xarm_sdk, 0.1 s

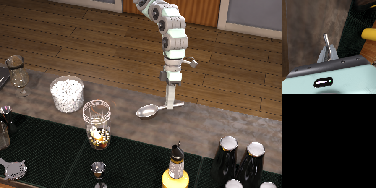R 721 237 108, 43 3 -90, 83 39 41, 14. Base. Camera 1928 437 1361, -69 -18 -70, -24 97 -1
arm.set_servo_cartesian([720.6, 237.1, 107.8, 155.6, 8.0, 111.6])
arm.set_gripper_position(106)
base.move(0.0, 0.0, 0.0)

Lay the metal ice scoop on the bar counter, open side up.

arm.set_servo_cartesian([703.0, 250.4, 68.7, 157.8, 15.2, 115.1])
arm.set_gripper_position(0)
